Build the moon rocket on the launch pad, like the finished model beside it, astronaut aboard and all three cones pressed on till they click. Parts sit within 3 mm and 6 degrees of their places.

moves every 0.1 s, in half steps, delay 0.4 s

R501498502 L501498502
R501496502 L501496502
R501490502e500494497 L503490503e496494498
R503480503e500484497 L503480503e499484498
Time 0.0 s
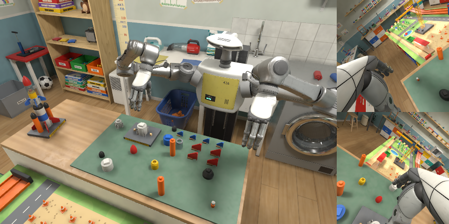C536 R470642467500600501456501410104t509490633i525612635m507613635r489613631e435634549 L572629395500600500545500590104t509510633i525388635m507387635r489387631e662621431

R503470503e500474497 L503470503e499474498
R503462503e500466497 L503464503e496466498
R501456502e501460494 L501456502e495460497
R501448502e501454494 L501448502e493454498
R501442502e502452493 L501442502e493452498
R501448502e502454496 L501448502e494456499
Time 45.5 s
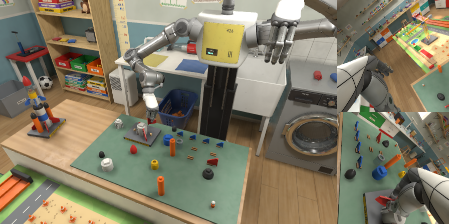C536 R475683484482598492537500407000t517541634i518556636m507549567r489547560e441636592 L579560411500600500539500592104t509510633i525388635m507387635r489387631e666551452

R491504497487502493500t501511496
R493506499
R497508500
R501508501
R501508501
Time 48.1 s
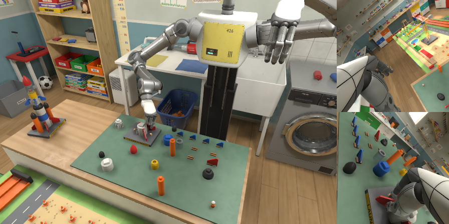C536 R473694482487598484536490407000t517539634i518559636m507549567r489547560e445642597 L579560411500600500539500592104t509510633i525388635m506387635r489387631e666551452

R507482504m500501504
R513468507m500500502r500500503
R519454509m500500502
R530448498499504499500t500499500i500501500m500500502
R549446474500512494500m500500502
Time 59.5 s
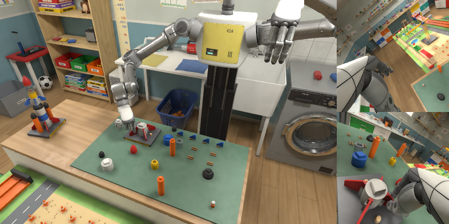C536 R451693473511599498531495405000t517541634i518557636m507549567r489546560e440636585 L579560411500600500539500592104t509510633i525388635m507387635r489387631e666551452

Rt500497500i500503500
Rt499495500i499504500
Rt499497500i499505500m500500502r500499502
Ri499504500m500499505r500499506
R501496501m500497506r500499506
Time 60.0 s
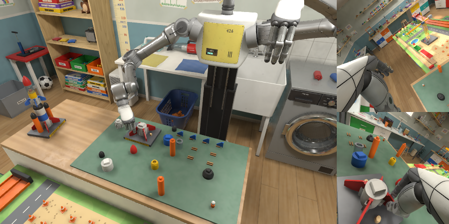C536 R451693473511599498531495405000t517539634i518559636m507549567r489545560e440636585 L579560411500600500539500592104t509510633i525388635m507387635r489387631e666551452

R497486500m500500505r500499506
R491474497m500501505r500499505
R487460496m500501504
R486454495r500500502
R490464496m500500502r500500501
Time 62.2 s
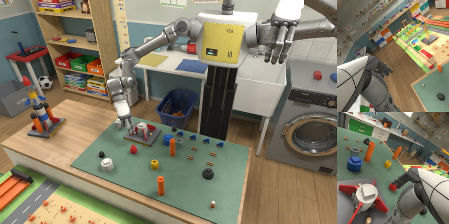C536 R447685472511599498531495405104t509490633i525612635m507611635r489543571e438631584 L579560411500600500539500592104t509510633i525388635m507387635r489387631e666551452

R570472464502508504500t502510500i500490500m500490500
R574478462502506504500t502510500i500490500m500489500
R574484462502506504500t502511500i500490500m500489500
R574486462500508503500t502511500i500490500m500494500
R574488462499508504500t502510500i500489500m500495500
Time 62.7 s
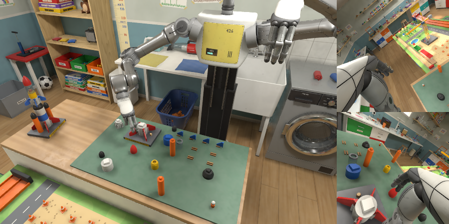C536 R454679468509600499529496404079t511503634i525600636m507595635r489543571e438631580 L579560411500600500539500592104t509510633i525388635m507387635r489387631e666551452

R574486462500508506500t500501500i500499500
R574488462502508504500t500504499i500498499m500494499r500500498
R574488462500508503500t500500501i500497500m500498500r500500501
R574490462499506504500t500503500i500495500r500500501
R572490464500506506500t500503500i500498500m500499500r500500501
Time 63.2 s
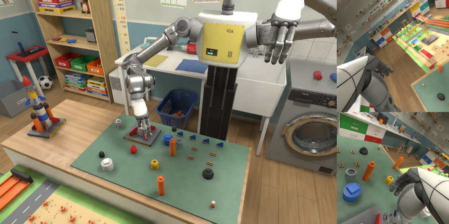C536 R472675458506600499522498403047t513519634i525583636m507582635r489543571e443638568 L579560411500600500539500592104t509510633i525388635m507387635r489387631e666551452

R572490464502508504500t500501500i500499500m500501500
R571492465500508503500t500501500
R560498471m500501500
R545504479
R524504489
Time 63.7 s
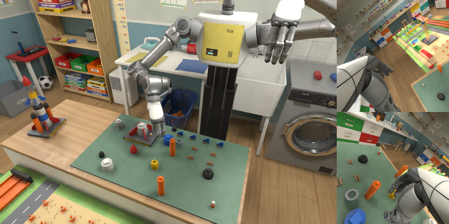C536 R491673448502600500516500401040t514522634i525579635m507578635r489543572e452644552 L579560411500600500539500592104t509510633i525388635m507387635r489387631e666551452

hold
hold
hold
hold
hold
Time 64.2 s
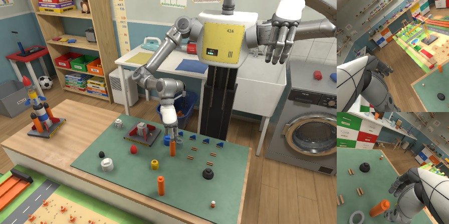C536 R504673441500600500512500401040t514523634i525579636m507579635r489543571e461646541 L579560411500600500539500592104t509510633i525388635m507387635r489387631e666551452

hold
R497500503
hold
hold
hold
R500502503
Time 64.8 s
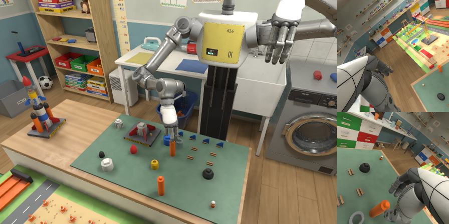C536 R504673440500600500513500401040t514523634i525579636m507579635r489543571e461646541 L579560411500600500539500592104t509510633i525388635m507387635r489387631e666551452

R500510503
R500526503501500501500
R500540503
R502540504
R500532503t500501500i500498500m500498500
R500520503t501504500i500495500m500495500
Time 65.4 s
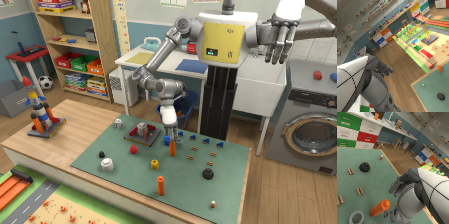C536 R504674441500600500513500401040t514523634i525579636m507579635r489543571e461647542 L579560411500600500539500592104t509510633i525388635m506387635r489387631e666551452

R500514503i500495500
R500508503t501504500i500495500m500495500
Rt501504500i500495500m500495500
Ri500495500m500495500
Rt501503500i500495500m500495500
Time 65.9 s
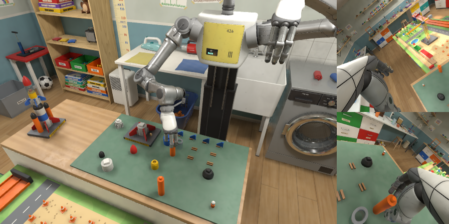C536 R504683441500600501512501401036t514524634i525577636m507576635r489543571e463650544 L579560411500600500539500592104t509510633i525388635m507387635r489387631e666551452

Rt501504500i500494500m500495500
Rt500499500i500499500m500498500
Rt500504499i500498499m500499499r500500499
Rt501509498i499497498m500498498r500500497
Rt501513497i499495498m500496498r500500497
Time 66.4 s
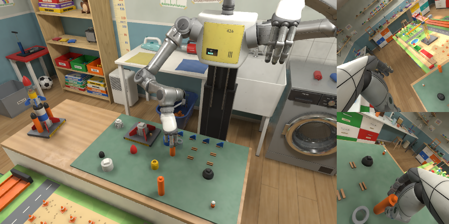C536 R504684441500600501513501401024t515529634i525569636m507569635r489543571e463651544 L579560411500600500539500592104t509510633i525388635m507387635r489387631e666551452

Rt501511497r500500497
R501496501t501511497i499493498m500495498r500500497
R500484503t501510497r500500497
R499468504t501510497r500500497
R493448510t501510498r500501497
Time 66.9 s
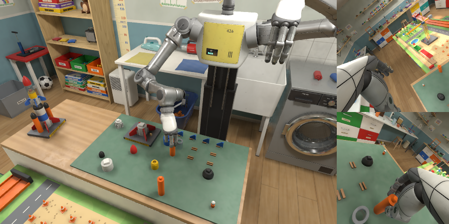C536 R504684441500600501513501401021t515530634i525568635m507568635r489543569e463651544 L579560411500600500539500592104t509510633i525388635m507387635r489387631e666551452

R485434519t501510498r500501497
R466434539t501511498r500501497
R448446558t501511498i499494499r500501498
R436466571t501511498r500501498
R430482577t501511497r500502499
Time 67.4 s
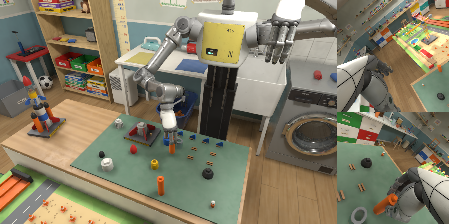C536 R503679441500600501513501401021t515530634i526568635m507567635r489544564e461649543 L579560411500600500539500592104t509510633i525388635m507387635r489387631e666551452

R429496579500500500500t501511497
R430504577t501511497
R435516573t500510498
R441526566t500510498i499493498
R459534547t500510497
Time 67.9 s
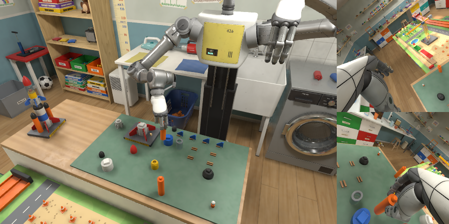C536 R490667455500600500512500401021t515531634i526568636m507567635r489546561e450643556 L579560411500600500539500592104t509510633i525388635m506387635r489387631e666551452

R478532526t501511497m500496499
R490520510t501511497i499494498
Rt500511497
R501500501t500511497
Rt500511497
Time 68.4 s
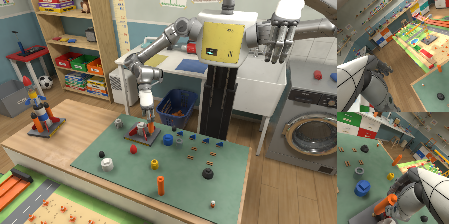C536 R475672472500600500512500401021t515530634i526568636m507567635r489547560e443640579 L579560411500600500539500592104t509510633i525388635m507387635r489387631e666551452

R503498503t500510497
Rt500510497
R503496500t500510497
R504496501t500510498
Rt500511498
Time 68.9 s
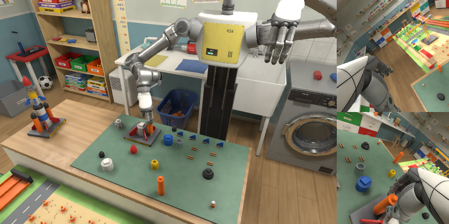C536 R474675473500600500512500401021t515531634i526568636m507567635r489547560e443641581 L579560411500600500539500592104t509510633i525388635m507387635r489387631e666551452

Rt500511498
R501498501t500511497
Rt500511497
R500502500t500511497
R499506499t500510497
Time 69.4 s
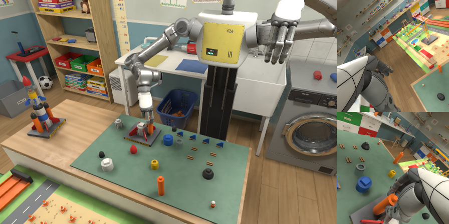C536 R474675473500600500512500401021t515530634i526568636m507567635r489547560e443641581 L579560411500600500539500592104t509510633i525388635m507387635r489387631e666551452

R499510499t500510497
R500508500t500511497
R501508501t500511497
R501508501t500511497
R500510503t500510497
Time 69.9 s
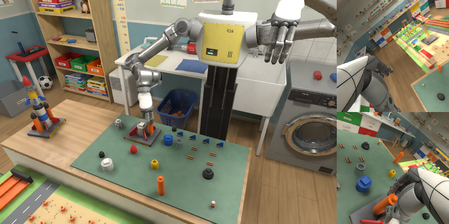C536 R474676473500600500512500401021t515531634i526568636m507567635r489547560e443641580 L579560411500600500539500592104t509510633i525388635m507387635r489387631e666551452

R500510503t500510498
R501508501t500510498
Rt500511497
Rt501511497
Rt501511497
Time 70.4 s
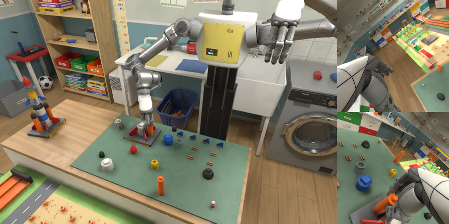C536 R474678473500600500512500401021t515531634i526568636m507567635r489547560e444642581 L579560411500600500539500592104t509510633i525388635m507387635r489387631e666551452

Rt500510497
Rt500505499i499497499m500498499
Rt500501500i500500501m500499500
Rt500499500i500501500m500501500
Rm500501500
Rt500499500i500501499m500501500
Ri500501500m500502500
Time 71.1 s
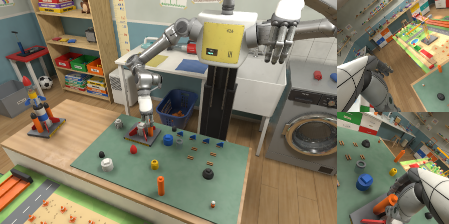C536 R474680472500600500512500401021t515530634i526568636m507567635r489547560e445643581 L579560411500600500539500592104t509510633i525388635m507387635r489387631e666551452

Rt499496500i500505500m500505500
Rt499495500i500507500m500507500r500498505
Rm500506500r500497507
Rt500499500r500497507
Rt500501500r500499505
Rr500500504
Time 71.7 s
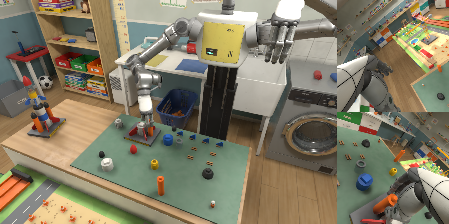C536 R474680472500600500512500401027t515527634i526571636m507571635r489547560e445643581 L579560411500600500539500592104t509510633i525388635m507387635r489387631e666551452

R500492503
R500480503
R501466501
R501458501
R504444493500502500500t500498500i500502500m500502500
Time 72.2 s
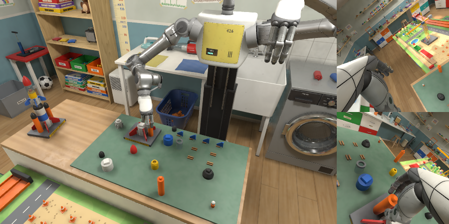C536 R474680472500600500512500401036t514525634i526577636m507577635r489543570e445643581 L579560411500600500539500592104t509510633i525388635m506387635r489387631e666551452

R506428479501504499500
R511426450501506499500
R517444420500508500500
R524470399500510500500
R526490390500510500500
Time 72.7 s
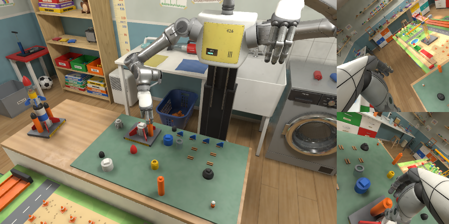C536 R474671472500600500512500401036t514525634i526577636m507577635r489544571e442639579 L579560411500600500539500592104t509510633i525388635m507387635r489387631e666551452

R525502389497510500500
R525506389497510500500
R525508392497510500500
R525508389499510501500
R525510389499510501500
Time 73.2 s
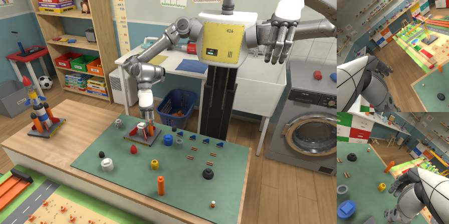C536 R478660451501600502505501400039t514523634i526579636m507579635r489544571e446636555 L579560411500600500539500592104t509510633i525388635m507387635r489387631e666551452

R525510389497510503500
R523510390496508502500
R523512390496508502500
R522518392497510500500
R522526397497510500500
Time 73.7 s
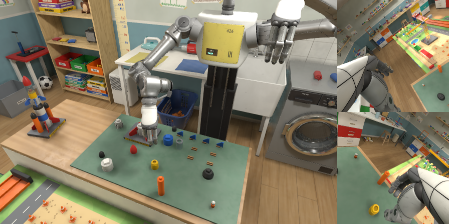C536 R484662422501600502496502400039t514523634i526579636m507579635r489544571e459634529 L579560411500600500539500592104t509510633i525388635m507387635r489387631e666551452

R517534417496508502500
R511542447
R503536476
R500518494
hold
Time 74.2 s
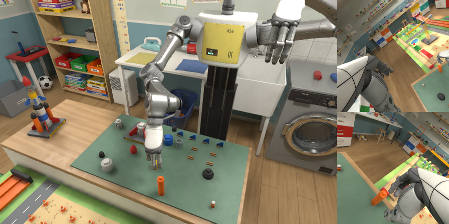C536 R490666394502600502488502401039t514523634i526579636m507579635r489544571e480625506 L579560411500600500539500592104t509510633i525388635m507387635r489387631e666551452

R497500506
hold
R499502504
R499508507501502501500
R499520507
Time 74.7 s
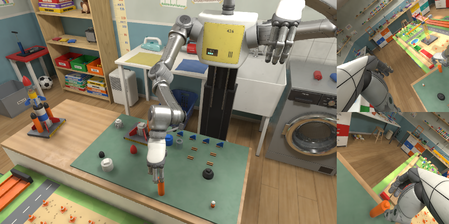C536 R492673385501600500486500401039t514523634i526579636m507579635r489544571e490622500 L579560411500600500539500592104t509510633i525388635m507387635r489387631e666551452

R499536507
R499542504
R499536504
R499524504t501503500i500496500m500496500
R500516506t501505500i500494500m500495500
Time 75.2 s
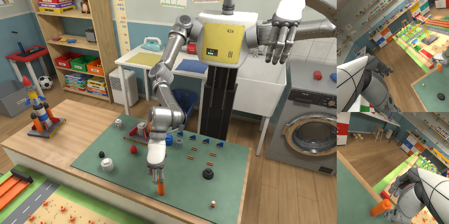C536 R491675386500600501485501401039t514523634i526579636m507579635r489544571e490623500 L579560411500600500539500592104t509510633i525388635m507387635r489387631e666551452

R500508506m500495500
R500502506t501504500i500494500m500495500
Rt500503500i500494500m500495500
Rt500503500i500494500m500495500
Rt501503500i500494500m500495500
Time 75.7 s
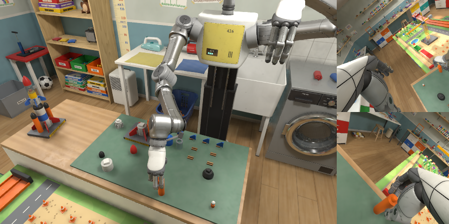C536 R491684385500600501485501401033t514526634i526575636m507575635r489544571e494625499 L579560411500600500539500592104t509510633i525388635m506387635r489387631e666551452

Rt500499500i500499500m500494500
Rt500503499i499498499m500499499
Rt501509498i499496498m500498498r500500498
Rt501514497i499494498m500497498r500500497
Rt501513497r500500497
